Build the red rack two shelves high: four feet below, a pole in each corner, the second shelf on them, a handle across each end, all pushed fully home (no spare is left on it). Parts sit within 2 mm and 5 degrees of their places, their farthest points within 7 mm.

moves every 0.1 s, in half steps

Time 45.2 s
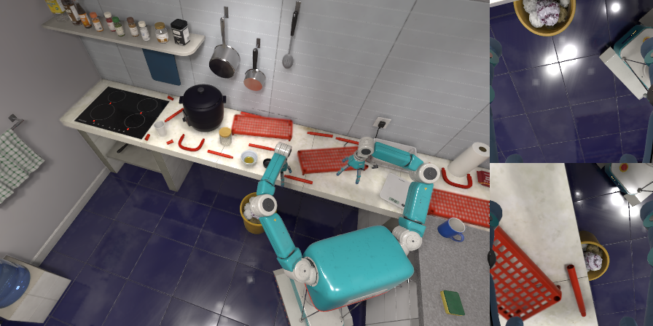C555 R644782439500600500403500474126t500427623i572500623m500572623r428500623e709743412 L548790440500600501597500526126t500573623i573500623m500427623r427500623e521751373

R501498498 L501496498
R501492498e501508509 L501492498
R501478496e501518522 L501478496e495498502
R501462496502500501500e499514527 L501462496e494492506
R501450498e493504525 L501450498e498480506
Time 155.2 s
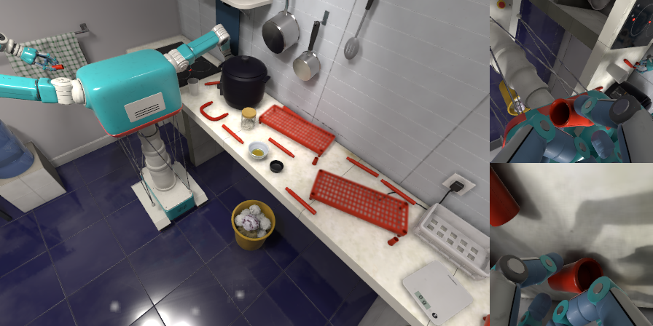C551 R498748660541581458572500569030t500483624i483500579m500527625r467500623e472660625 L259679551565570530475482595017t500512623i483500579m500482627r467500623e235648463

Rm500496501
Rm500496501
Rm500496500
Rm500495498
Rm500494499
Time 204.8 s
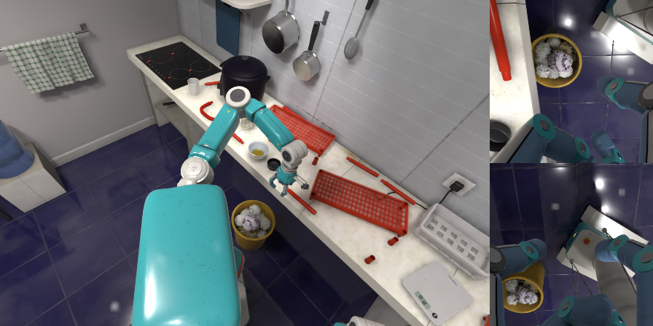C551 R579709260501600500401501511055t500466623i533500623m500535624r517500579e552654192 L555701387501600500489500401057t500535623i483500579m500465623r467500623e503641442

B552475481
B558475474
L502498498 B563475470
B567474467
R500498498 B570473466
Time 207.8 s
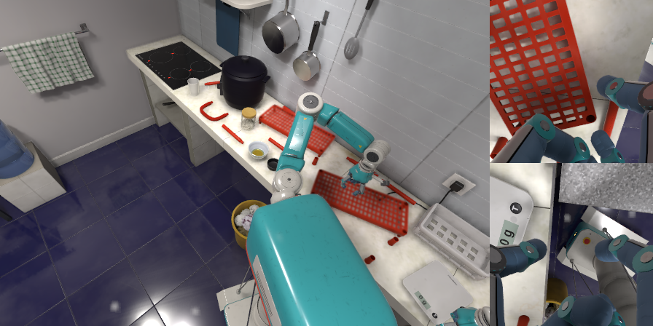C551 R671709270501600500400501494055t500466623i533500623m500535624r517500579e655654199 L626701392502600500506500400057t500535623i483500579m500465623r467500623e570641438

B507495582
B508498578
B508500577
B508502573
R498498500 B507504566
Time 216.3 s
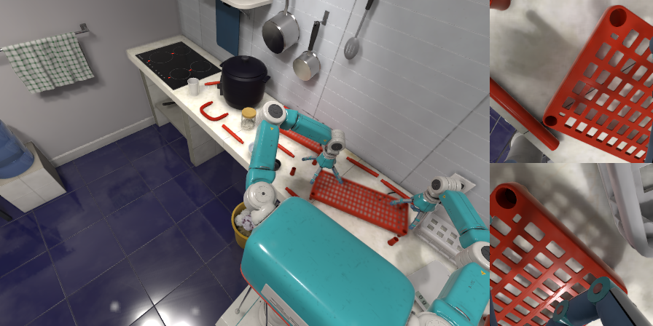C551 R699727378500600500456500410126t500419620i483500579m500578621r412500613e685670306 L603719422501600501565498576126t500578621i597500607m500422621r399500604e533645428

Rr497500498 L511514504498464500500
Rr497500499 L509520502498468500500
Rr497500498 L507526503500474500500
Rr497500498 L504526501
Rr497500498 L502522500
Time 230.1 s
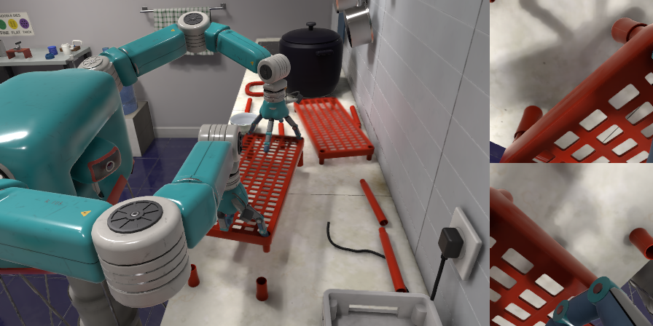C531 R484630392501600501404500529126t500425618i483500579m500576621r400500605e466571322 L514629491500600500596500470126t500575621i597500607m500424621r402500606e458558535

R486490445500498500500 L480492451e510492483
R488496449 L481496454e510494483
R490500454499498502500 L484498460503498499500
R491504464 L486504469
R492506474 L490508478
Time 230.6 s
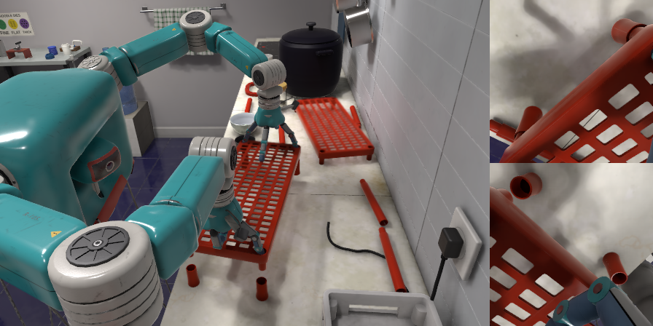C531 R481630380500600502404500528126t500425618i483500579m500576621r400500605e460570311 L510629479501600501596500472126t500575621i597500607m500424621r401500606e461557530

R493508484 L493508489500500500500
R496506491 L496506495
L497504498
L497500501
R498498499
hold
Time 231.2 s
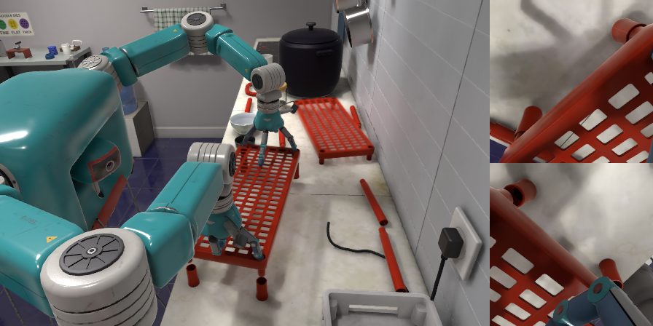C531 R481632379500600501404500527126t500425618i483500579m500576621r400500605e459571309 L510631478500600500596500472126t500575621i597500607m500424621r401500606e461557529

R498500499
R498502499 L498502503
R497506501 L498508503
R497512501 L498512503
R498514499 L498514503
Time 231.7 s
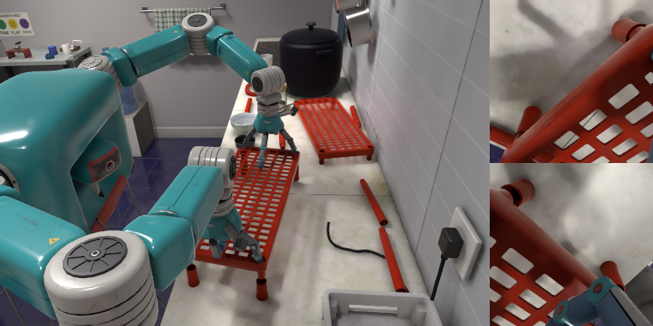C531 R481634379500600501404499527126t500425618i483500579m500576621r400500605e459572309 L510633478500600500596500472126t500575621i597500607m500424621r401500606e462558529

R498514499 L496512502
R498510499 L496508502
R498504499 L498504503
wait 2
L499498502
hold
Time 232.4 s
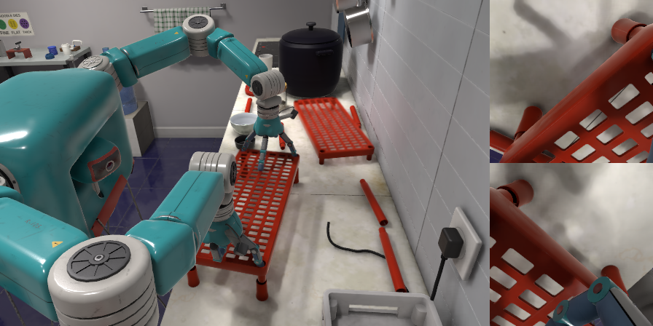C531 R481636379500600501404500527126t500425618i483500579m500576621r400500605e459574309 L510635478500600500596500472126t500575621i597500607m500424621r401500606e462560529

R498500499 L498500503
R498502499501500498500 L498502503
R497504501 L498504503
R498504499 L499506502
R498506499 L499508502
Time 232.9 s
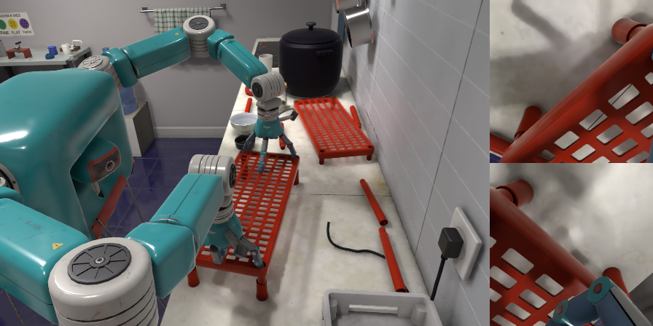C531 R481638379501600502404500527126t500425618i483500579m500576621r400500605e459575309 L510637478501600500596500472126t500575621i597500607m500424621r401500606e462560529

R498508499e499498497 L498508503
R497508501 L498508503503500499500
R496510500 L498512503r501500501
R498510499
R498510499
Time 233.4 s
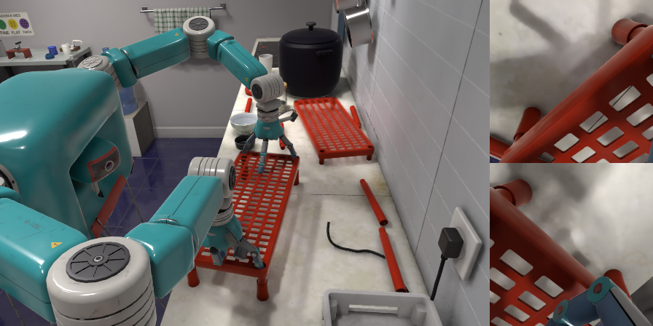C531 R481638379501600502404501527126t500424617i483500579m500576621r400500604e459574309 L510637478501600500596499472126t500575621i597500607m500423621r400500605e462561529

hold
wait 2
L498502503t500498501m500504502r500500499
L498498503
L498498503
L498498503t500497501i500500499r501500500
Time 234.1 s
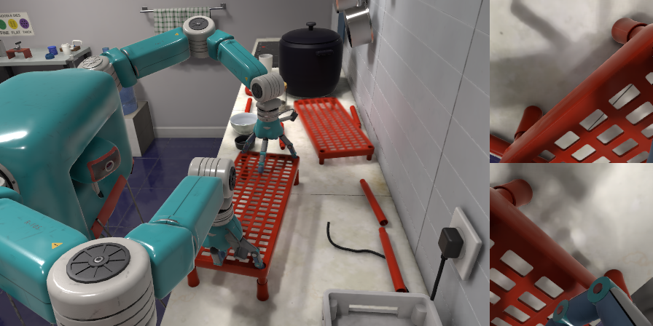C531 R481638379501600503404500527126t500424617i483500579m500576621r400500604e459574309 L510637478501600500596499472126t500576620i597500607m500424621r402500606e462561529

L498496503500500496500
L495492504498500487500t500498501i501500500m500502501
L492488505497500482500
L490484506497500482500i501500500r499500500
L492484505i500500499r499500500
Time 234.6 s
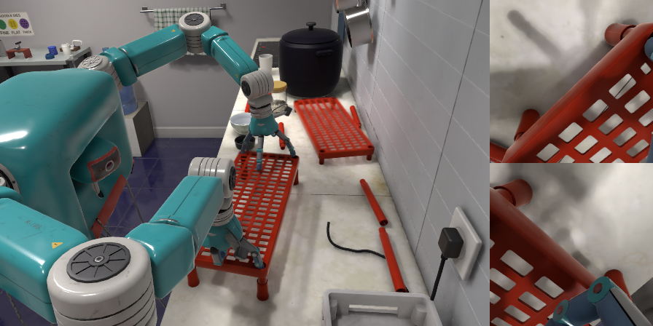C531 R481638379501600502404501527126t500425617i483500579m500576621r400500604e459574309 L508634479513599498595487473126t500574621i597500608m500426622r403500608e459558533

L496486502i500500499r499500499
L500480500501502505500i500500499r500500499
L502474497504502514500i501500499r500500499
L501482482504502514500i501500500r499500499
L499498467505502512500i501500500r499500500
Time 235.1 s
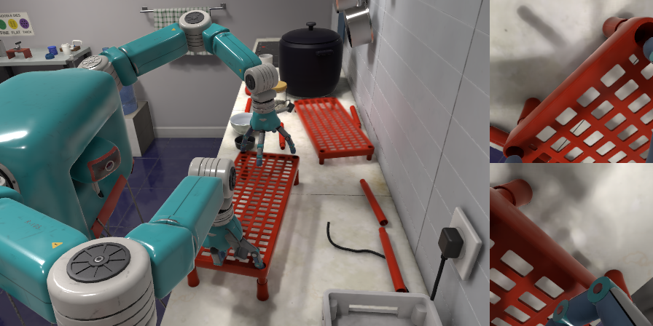C531 R481639379501600503404500527126t500425617i483500579m500576621r399500604e459574309 L509631476505600499596495472126t500574621i597500607m500426622r405500608e460557531

L498512468504500509500i501500499r499500500
L500516481501500505500r499500499
L497512494i500500499
Lr500500499
Li501500499r499500498
Li500500499r500500499
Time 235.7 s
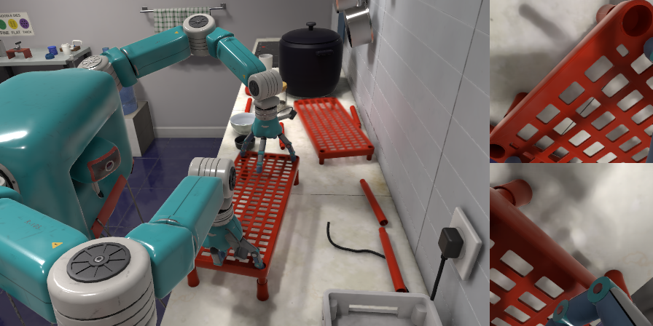C531 R481639379501600502404500527126t500425617i483500579m500576621r399500604e459574309 L508633473502600501596499472126t500574621i596500608m500425622r406500609e463559527

Rr499500500 Lm500501501r499500500
R496502500t500504502m500495503 Lr499500500
R496496500 Li501500500r499500500
Rm500495502r501500500 Li501500500r499500499
R498498499498500499500r501500501
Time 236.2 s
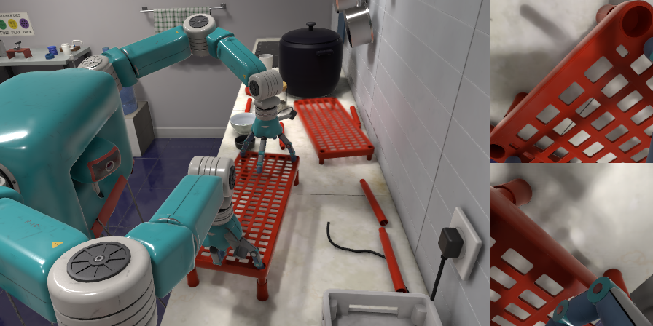C531 R481638379501600502404500527126t500424618i483500579m500577621r401500606e459574309 L508633473501600501596499472126t500574621i594500609m500425622r405500609e463559527

R497496501497500494500t500504501
R495492501495500488500
R494486503495500485500
R492482502494500483500
R492484502496500486500
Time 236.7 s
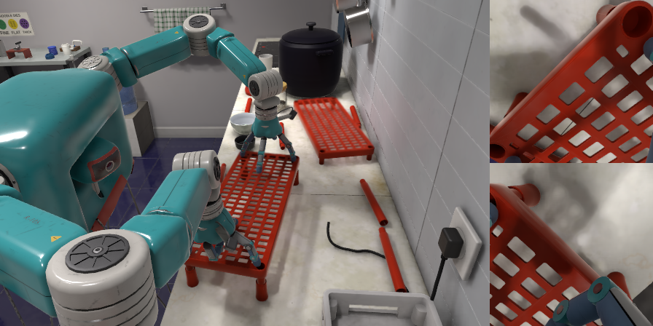C531 R479636379513599498405513527126t500427618i483500579m500573622r401500606e460572309 L508633473501600501596499472126t500574621i594500610m500425622r403500608e463559526

R497484501500500496500
R500480500503500506500
R503476499503500511500
R500482500502500508500
hold
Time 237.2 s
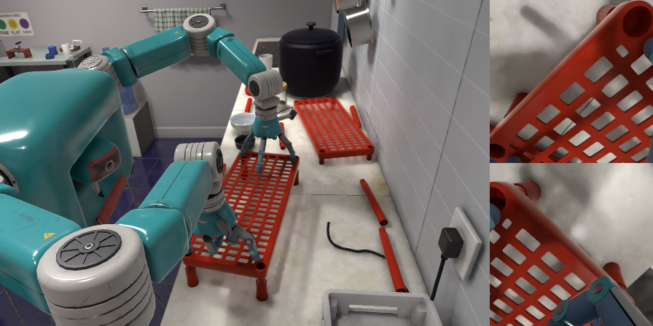C531 R479631379508600500404508527126t500428619i483500579m500572623r401500606e459570309 L508633473501600501596499472126t500574621i594500610m500425622r403500608e463559526

hold
R500498500
R500498500499500502500 L499500502i505500496r498500498
R503494499502500508500 L500492512e495492504
R506490497504500514500 L503484523500500500500e491490511
R505490499 L504478525r499500499e490490513
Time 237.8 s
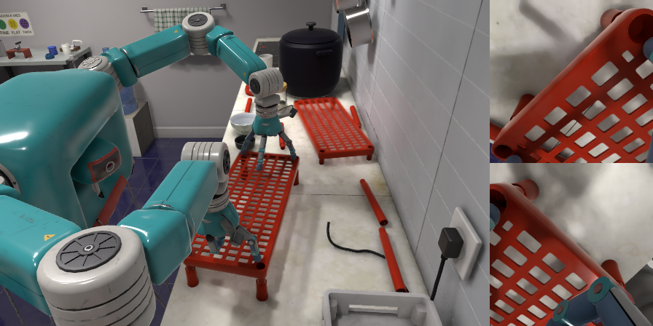C531 R480631379504600501404503528126t500428619i483500579m500572623r401500606e459570309 L509633475501600501596499472126t500574621i598500607m500426623r403500607e462557528

R500494500501500503500 L505478524499500502500
R497498501 L501486514
L500492504
hold
hold
Lt500493502i498500502m500502500r505500504
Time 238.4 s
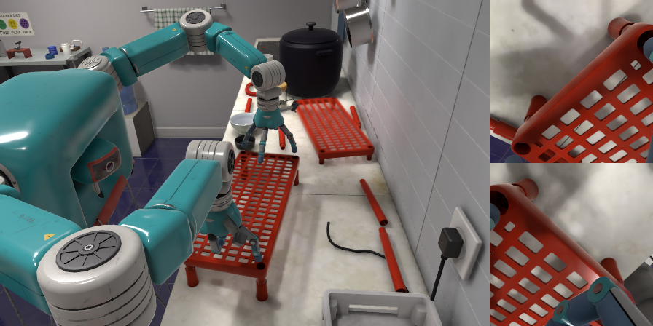C531 R481630379501600502404500528126t500428619i483500579m500572623r401500606e459570309 L510629479500600501596500472126t500574621i598500606m500426623r403500607e461556529

Lt500482505i488500509m500508502r514500510
Lt500471507i484500512m500519505r516500511
Lt500471504i484500511m500519504r517500510
Lt500470501i483500509m500519503r517500508
Lt500471497i482500508m500519501r518500507
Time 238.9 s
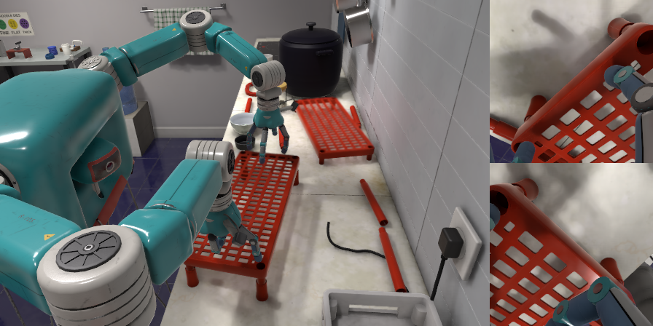C531 R481630379501600502404500528126t500428619i483500579m500572623r401500606e459570309 L510629479500600501596500472080t500539628i581500619m500446627r422500620e461556529

Lt500474496i482500507m500518500r518500506
Lt500479496i482500506m500516500r518500505
Lt500487497i481500504m500514500r519500503
Li481500503m500513499r518500502
Li481500502m500513499r517500502
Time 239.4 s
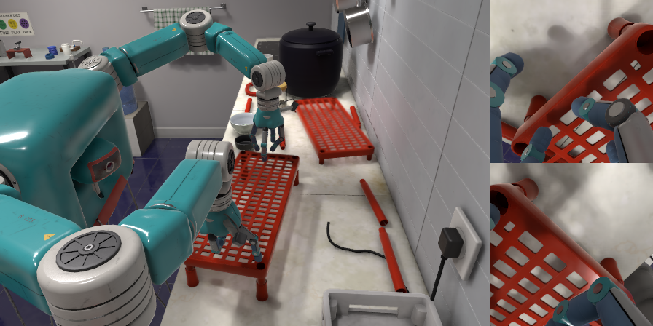C531 R481630379501600502404500528126t500428619i483500579m500572623r401500606e459570309 L510629478500600501596500472027t500509623i554500628m500469628r449500627e461556529

Li481500500m500513498r514500501
Rt500519504i501500507m500496500r503500502 Li482500499m500512498r513500500
Rt500530505i505500512m500487504r514500511 Li483500499m500512498r514500500
Rt500519506i506500513m500481504r516500511 Li486500499m500512497r513500500
Rt500514505i508500513m500481504r516500511 Li487500498r512500499
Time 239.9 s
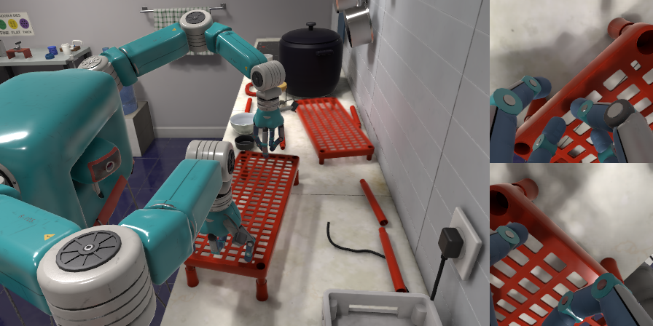C531 R481630379501600502404500528097t500451624i486500589m500562625r411500614e459570309 L510629478500600501596500472009t500509623i529500628m500486625r469500628e461556529

Rt500514504i508500512m500481502r517500509 Li487500497r513500498
Rt500518502i506500510m500483501r518500508 Li487500497r513500497
Rt500521500i505500508m500484501r518500507 Li488500497r513500497
Rt500522497i503500506m500486500r518500505 Li491500498r512500497
Rt500522496i503500506m500486500r519500504
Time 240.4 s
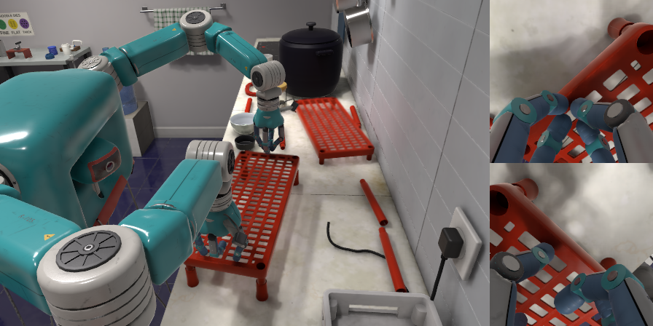C531 R481630379501600502404500528053t500472627i494500602m500539628r433500624e459570309 L510629478500600501596500472004t500509623i513500624m500491623r485500625e461556529

Ri502500505m500486499r519500503
Ri502500505m500486498r519500501
Rt500503499i503500505m500486497r518500500
Ri503500505m500487497r516500500
R503496499i503500505m500488497r514500500 L503498499
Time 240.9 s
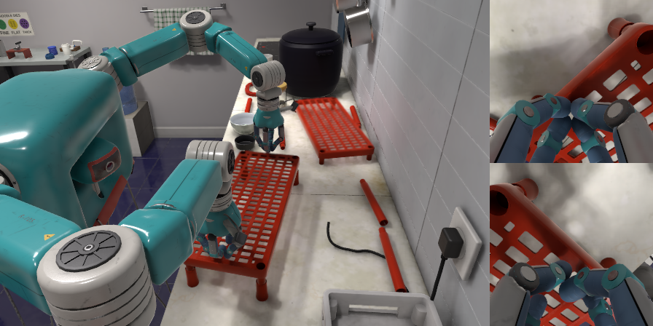C531 R481630379501600502404500528015t500491624i498500610m500519626r460500627e459570309 L510629478500600501596500472004t500509623i509500624m500491623r491500623e461556529

R520494493i503500505m500491498r513500500 L520496493
R542492488i503500505r513500499 L541494485
R561494483i504500505r513500498 L562496478499500497500
R568498482497500501500i505500505r514500497 L568498475
R558502485i506500505r513500496 L556502480
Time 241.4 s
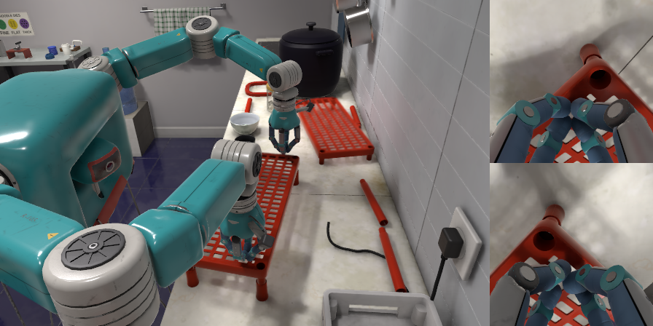C531 R493630375500600501404500528006t500490624i501500617m500510624r481500626e460571310 L522629474501600500596499472004t500509623i509500624m500491623r491500623e467560520

R538502490i506500505r511500497 L539502486
R517500494i506500505 L518500492
Ri506500504
Ri504500503
Ri503500502
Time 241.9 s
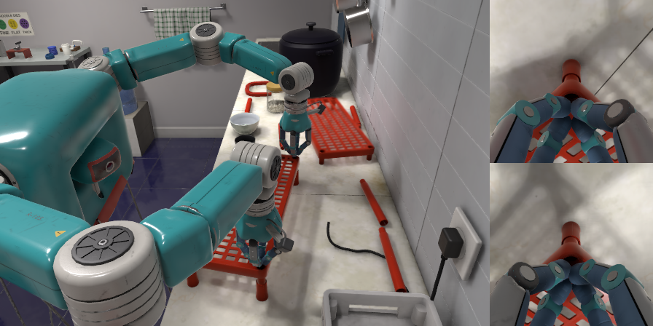C531 R499630374500600500404500528006t500490624i507500622m500510624r491500623e461571312 L528630472501600500596499472004t500509623i509500624m500491623r491500623e469562514

hold
R499500502 L497498501
R499502502 L499500502
R497502501 L499502502
R497502501 L497504501
R497508501 L497508501
